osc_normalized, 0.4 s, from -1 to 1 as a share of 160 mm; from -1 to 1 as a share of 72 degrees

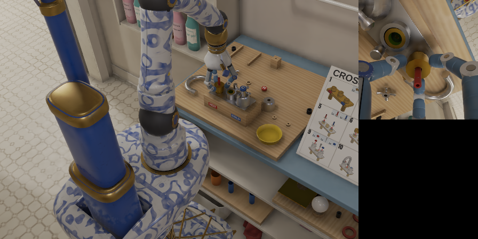R 392 41 857, 0 0 -100, -41 91 0, 36, tips 0 -27 145, 23 13 146, -21 14 146. Base. Camera -485 -652 1799, 49 52 -70, 65 -76 -10

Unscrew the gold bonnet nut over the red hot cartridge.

[0.000, 0.001, 0.033, 0.003, 0.000, -0.355, 0.43, 0.000, -0.002, 0.007, 0.004, 0.006, 0.007, -0.014, 0.005, 0.004, 0.000, 0.000, 0.000]
